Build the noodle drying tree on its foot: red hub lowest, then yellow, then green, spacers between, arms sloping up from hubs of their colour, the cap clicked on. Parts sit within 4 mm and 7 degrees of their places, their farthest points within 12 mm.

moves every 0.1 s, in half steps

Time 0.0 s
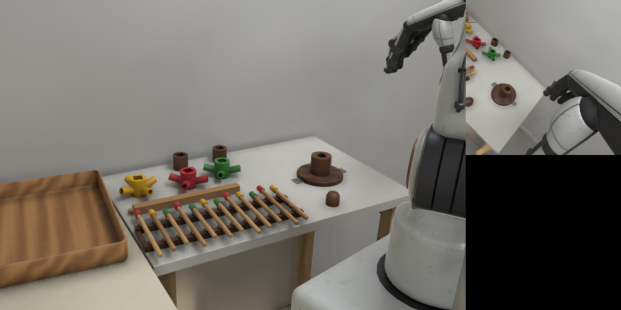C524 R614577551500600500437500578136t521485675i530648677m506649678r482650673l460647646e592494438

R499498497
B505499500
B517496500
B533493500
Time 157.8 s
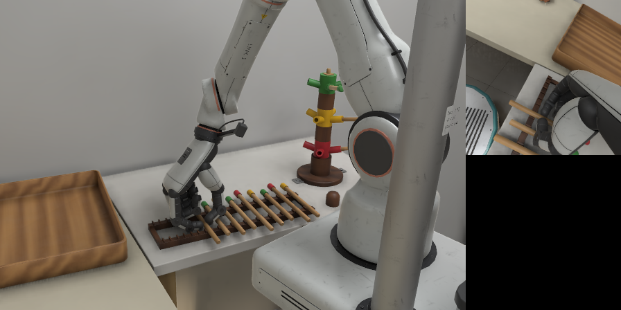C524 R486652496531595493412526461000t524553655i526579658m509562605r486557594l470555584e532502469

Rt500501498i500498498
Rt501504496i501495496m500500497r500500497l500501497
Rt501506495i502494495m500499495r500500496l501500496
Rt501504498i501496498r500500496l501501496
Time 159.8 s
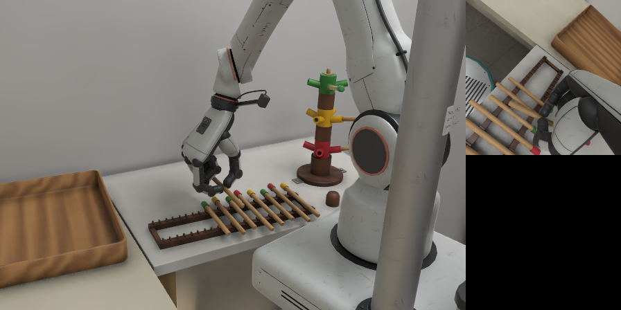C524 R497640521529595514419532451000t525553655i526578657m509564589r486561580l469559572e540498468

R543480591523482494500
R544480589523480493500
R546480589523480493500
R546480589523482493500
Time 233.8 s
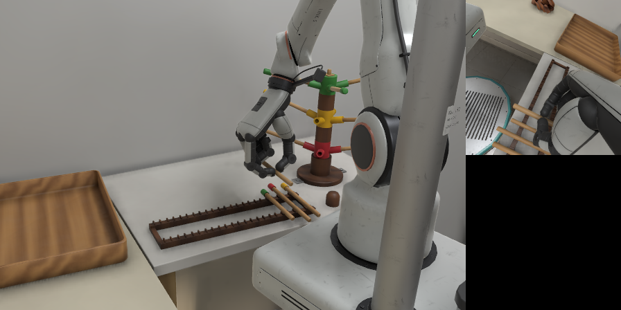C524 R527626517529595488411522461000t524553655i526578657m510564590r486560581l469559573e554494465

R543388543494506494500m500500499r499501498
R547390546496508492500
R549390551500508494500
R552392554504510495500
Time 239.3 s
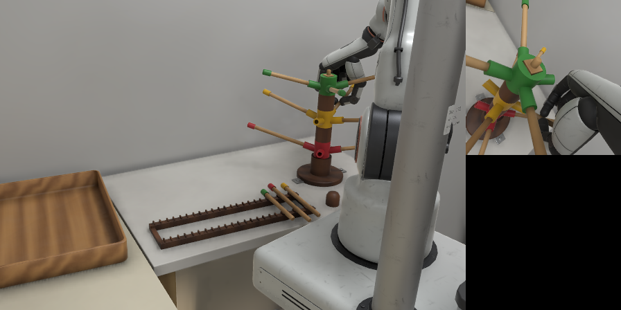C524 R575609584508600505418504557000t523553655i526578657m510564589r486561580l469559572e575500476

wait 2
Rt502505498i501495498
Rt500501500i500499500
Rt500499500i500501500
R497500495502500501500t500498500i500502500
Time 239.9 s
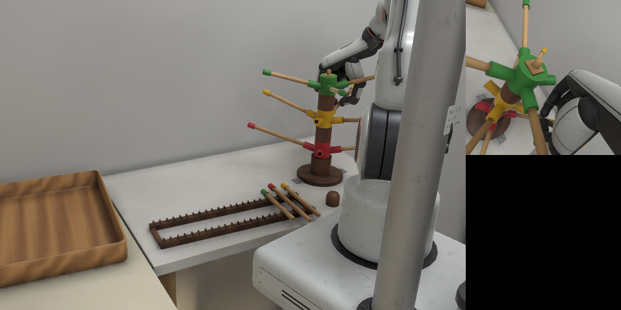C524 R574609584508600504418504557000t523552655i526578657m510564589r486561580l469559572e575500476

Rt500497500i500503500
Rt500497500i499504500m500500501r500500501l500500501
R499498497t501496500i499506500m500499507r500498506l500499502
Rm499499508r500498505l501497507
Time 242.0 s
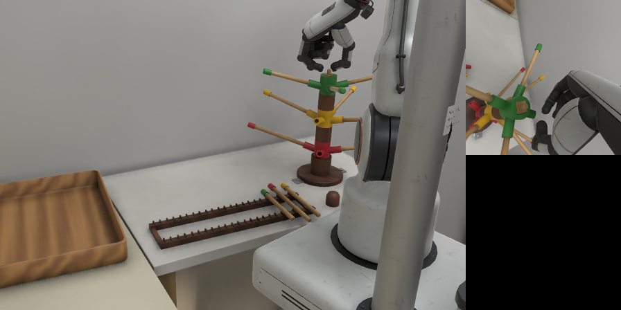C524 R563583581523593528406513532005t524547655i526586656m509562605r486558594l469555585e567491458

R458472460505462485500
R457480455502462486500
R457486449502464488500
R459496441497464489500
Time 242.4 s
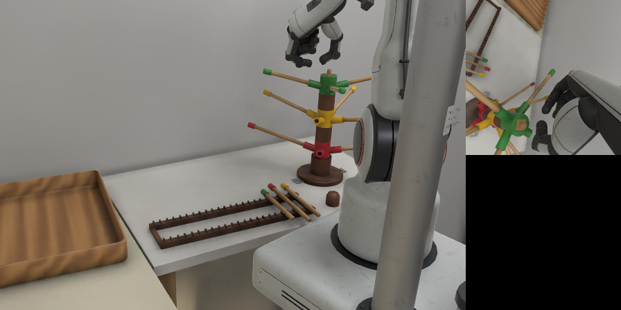C524 R554578572524589539403524505005t524547655i526586656m509562605r486558594l469555585e564488450

R459512429493466489500
R460534421486470491500
R461556417481474492500
R463572417476480495500
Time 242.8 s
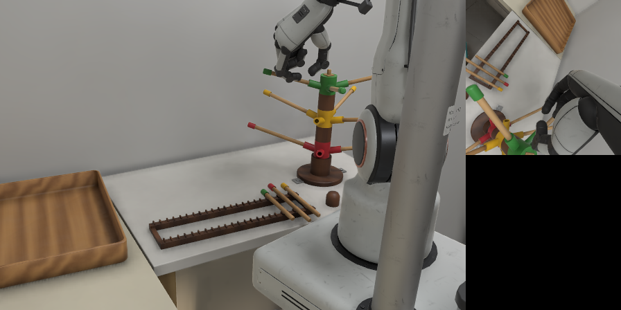C524 R545584556522590538407531480005t524547655i526586656m509562605r486558594l469555585e562487444

R467582418474486496500
R472584422473492498500
R471588424471498499500
R472588428470502497500
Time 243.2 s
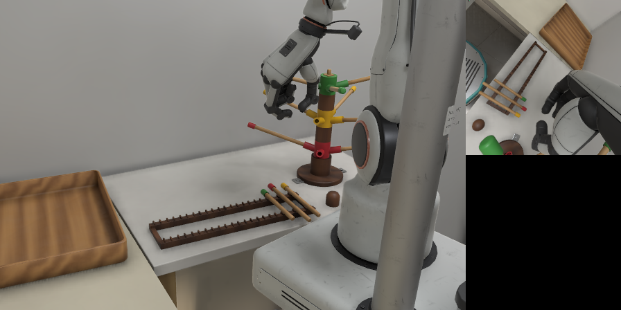C524 R538603538522595522409528468005t524547655i526586656m509562605r486558594l469555585e561488447

R471588430470502497500
R472588428471502497500
R475588432474502496500
R478586441478502495500
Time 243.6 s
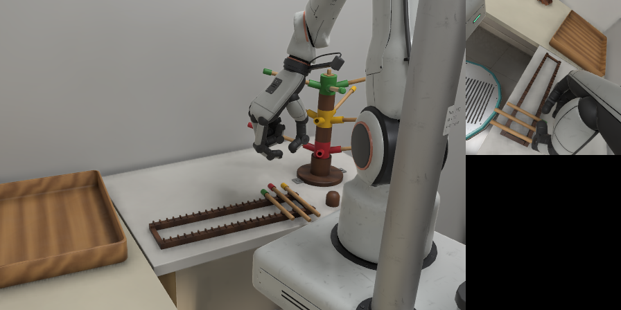C524 R532623522526597501410525464005t524547655i526586656m509562605r486558594l469555585e558491458

R482582457483500493500
R488574471489498495500
R494564486497498497500
R499550496
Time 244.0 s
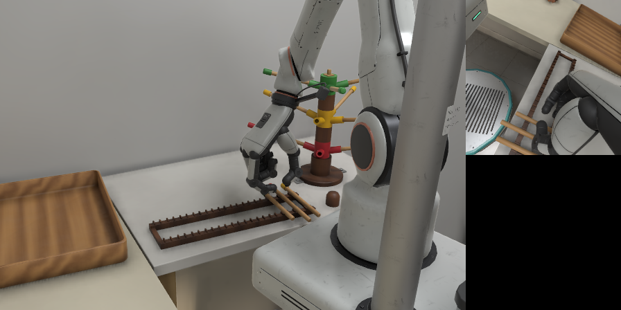C524 R529640515531595493412526461005t524547655i526586656m509562605r486558594l469555585e553496469

R501536498502500501500
R501522498
hold
hold
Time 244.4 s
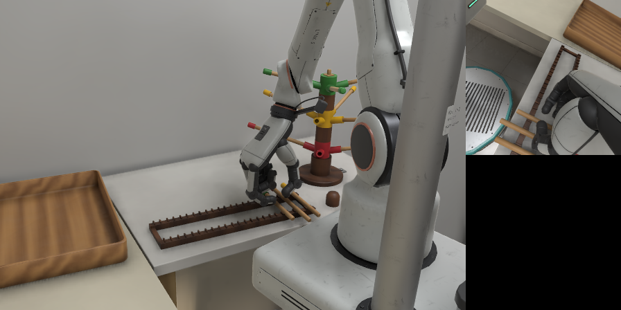C524 R529646515531595493412526461005t524547655i526586656m509562605r486558594l469555585e552498473

R502498501
hold
R502504501
R504512501500498500500
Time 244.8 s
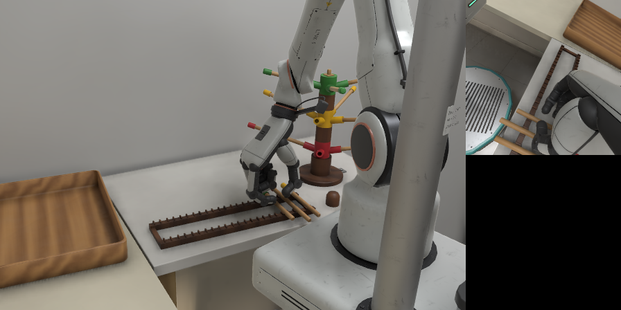C524 R529646515531595494411526461005t524547655i526586656m509562605r486558594l469555585e552498473

R504518501
R504520501
R502520501
R501516498
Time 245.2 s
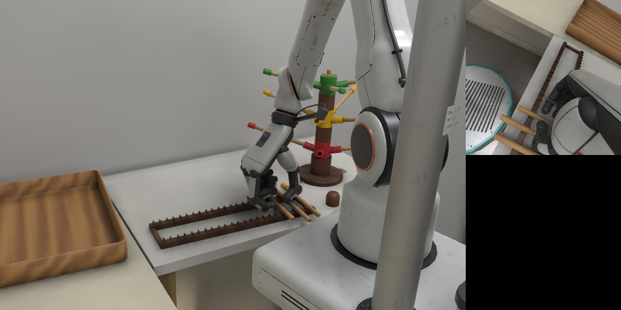C524 R530651516531595494412526461005t524547655i526586656m509562605r486558594l469555585e552500477

R501510498
hold
hold
hold
R501500498t500505499i500495500
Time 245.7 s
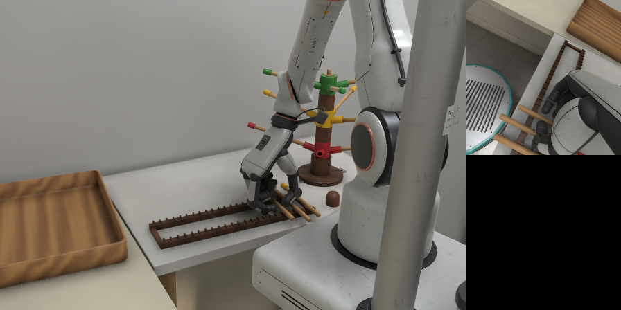C524 R530652516531595494412526461005t524547655i526586656m509562605r486558594l469555585e551501478

hold
Rt500505500i500495500
Rt500503500i500495500
Rt500502500i501495500
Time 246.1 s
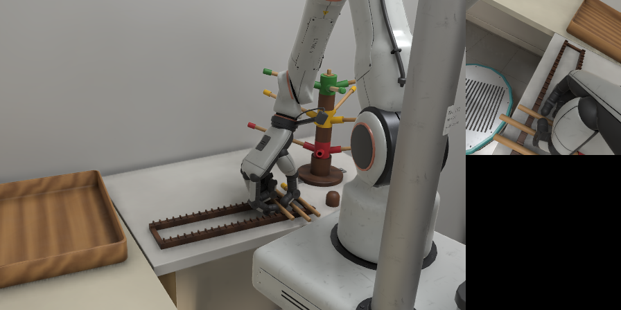C524 R530652516531595494412526461000t524553655i526581657m509562605r486558594l469555585e551501478

Rt500503500i501495500
Rt500500499i500498499
Rt500502498i500497497m500500498r500500498l501501498
Rm500500496r500500496l501501497
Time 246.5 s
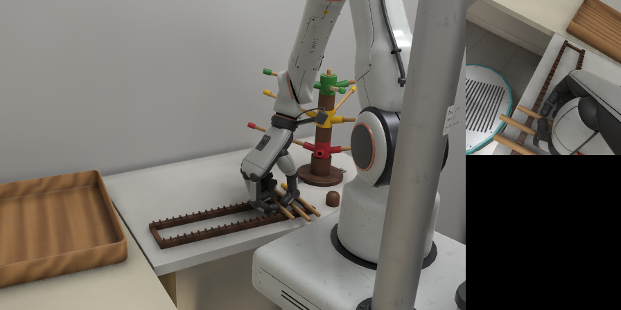C524 R530652516531595494412526461000t524553654i526578657m509562604r486558593l470555584e551501478

Rt501504499i501496499m500500496r500500496l501501496
Rt501505499i501496499m500500496r500500496l500500496
Rt501506498i501495498m500500496r500500496l500500497
R503492499m500500496r500501496l500501497
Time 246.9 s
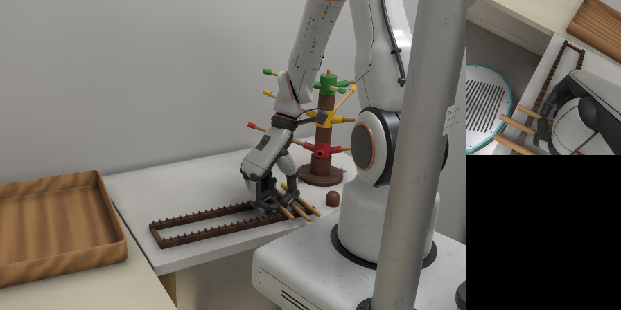C524 R530652516531595494412526461000t525553655i527578657m509562599r486557588l470556579e551501478

R503476499t501507497i501494497m500500496r500501496l500501497
R502456501499500502500i501493497m500500496
R505438506500498508500t501508496m500501496r499501497l500501497
R510420516502496513500
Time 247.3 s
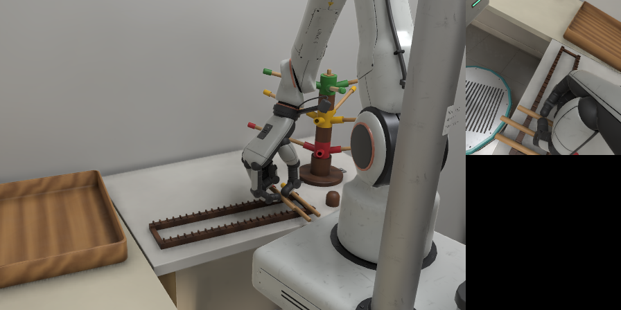C524 R530643516528596494411524460000t525553655i526578657m509562594r486559584l469557576e554497472

R516402528505496516500t501509495i501492495m500501497r499501497l500501498
R521390540509494518500
R525388548514494517500i502491495m500501497r500502497l500501498
R526386552516494515500
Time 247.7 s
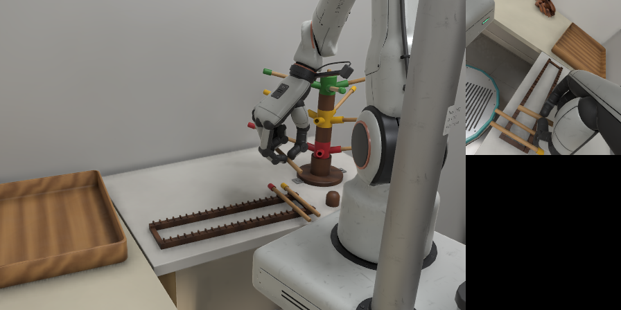C524 R534621525515599503411515458000t524553655i526578657m509564591r485560581l469559574e560491459

R527388554516494515500
R527392556515496513500
R527394561515498513500
R527400567513504512500
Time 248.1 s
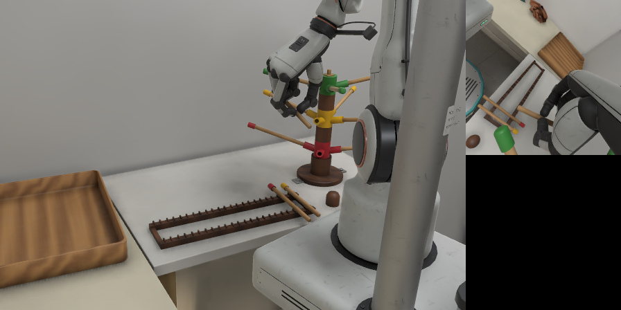C524 R539597538503599517411510456000t525553655i527578657m509564589r486561580l468559573e563489451

R528410578505514510500
R529422589498526508500
R528440592489534507500
R526456592485538508500
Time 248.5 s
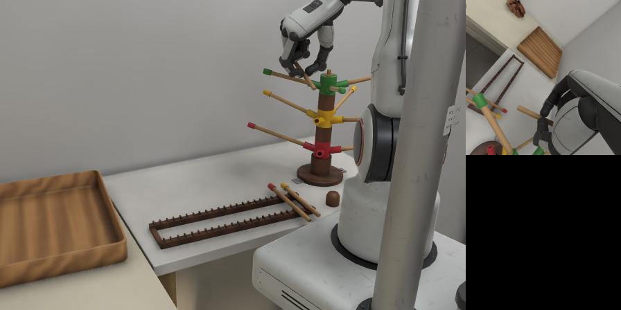C524 R544579555499599515404503472000t525553655i527578657m509564589r486561580l468559573e566491460

R527472590481540507500
R529486589481538509500
R531502589482536511500
R534512588484534512500
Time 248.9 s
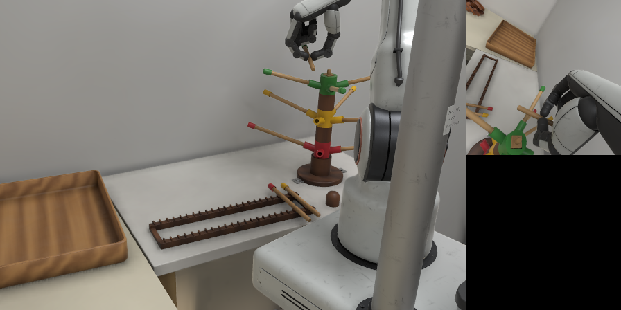C524 R550576574494600500400494500000t525553655i527578657m509564589r486561580l468559573e571501478

R536520587487528515500
R539524583493518515500
R536526572505504512500
R530522558514492510500
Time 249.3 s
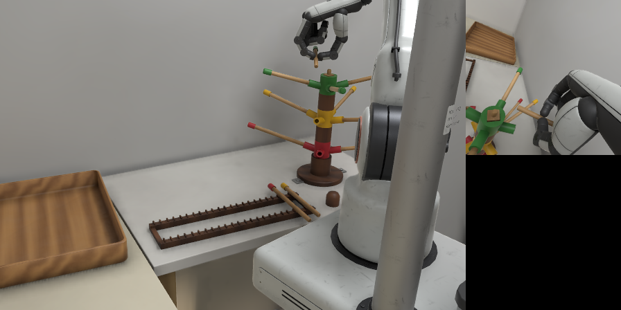C524 R558580592484599495402485513000t525553655i527578657m509564589r486561580l468559573e578517495

R522518538518484510500
R516512524520482510500
R509504513519482508500
R505502504513486506500
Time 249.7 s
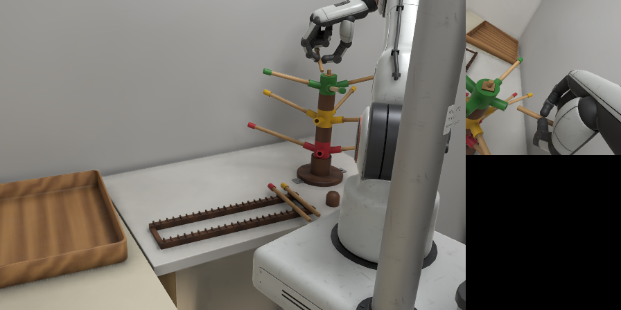C524 R561583599477597505403477498000t525553655i527578657m509564589r486561580l468559573e582527502

R501504490
R500504481502498501500
R498502479t502507497i501494497
R499502483t501506497i500495497m500500499r500501499
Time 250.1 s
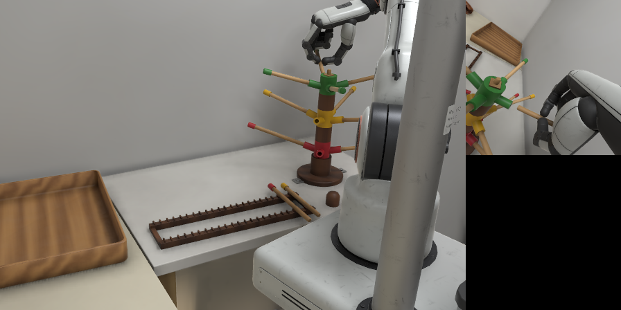C524 R561584596475597507403476494000t525553655i527578657m509564589r486561580l468559573e582524500

R501500490t501505498i500496498
Rm500500501l501500500
Rr500500501
hold
hold
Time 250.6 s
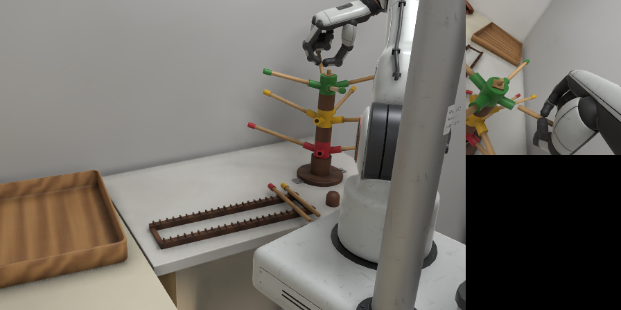C524 R561584595475597506403476494000t525553655i526578657m509564590r486561580l469559573e582523499

R499500496500498500500
R502502494498496499500
R502502494496494499500
R502500494
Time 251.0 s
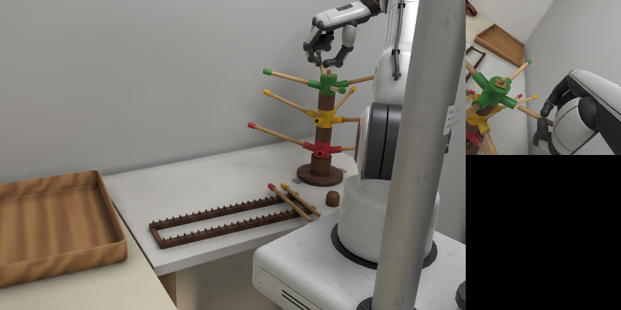C524 R562585595476597504403476492000t525553655i526578657m509564590r486561580l469559573e582525500

R500500494
R499500491
R499500489
R499500489
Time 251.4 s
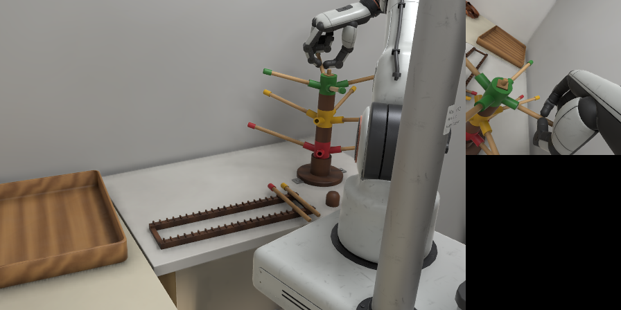C524 R561586594476597504403476491000t525553655i526578657m509564590r486561580l469559573e582524500

R501500490
R501498490
hold
R499498496
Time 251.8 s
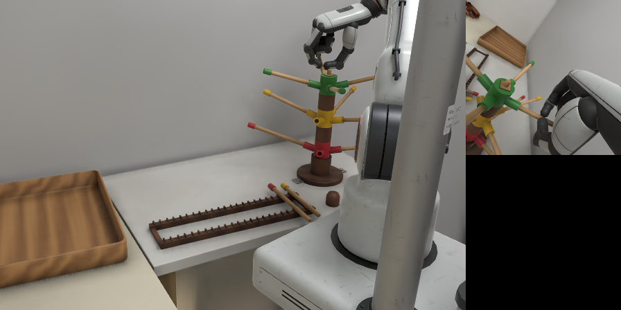C524 R562586592476597504403476491000t525553655i526578657m509564590r486561580l469559573e582522499

hold
hold
R499500491
R498500485502500501500
R500500481
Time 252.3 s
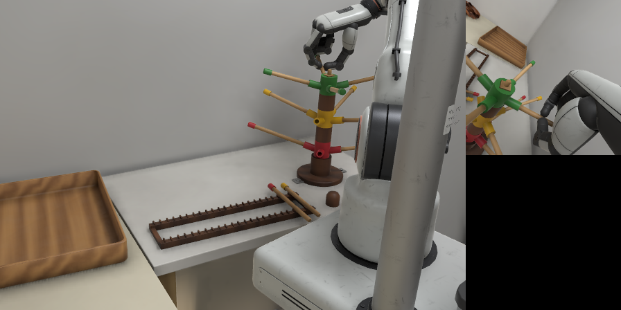C524 R561586591476597504403476491000t525553655i526578657m509564590r486561580l469559573e582521498

R500500481
R500502481503502499500
R500500479t502506497i501495498r499500499
R501500477502500501500t502507496i501494497m500500499
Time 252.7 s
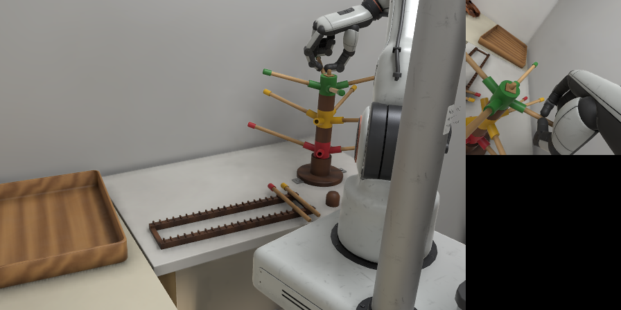C524 R561587588476597506403477492000t524553655i526578657m509564590r486561580l469559573e581516494

R500502479502500501500t502508496i501493497
R500502479502502501500t502509496i502492496
R500500481503502499500t502510495
R500500487
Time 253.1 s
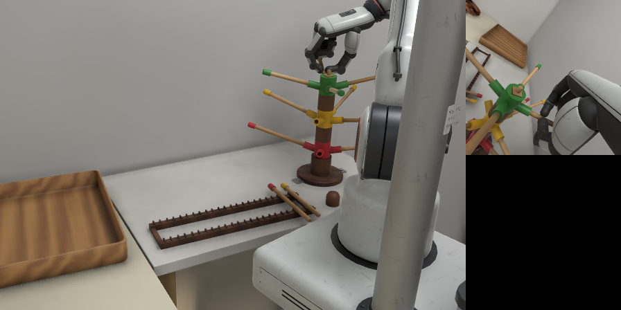C524 R561587585476597508403477492000t524554655i527578657m509564589r485561580l469559572e580512490

hold
R500502494
hold
Rt502507497i500494497
Rt501502499i500498499
Rt500499500i500501500
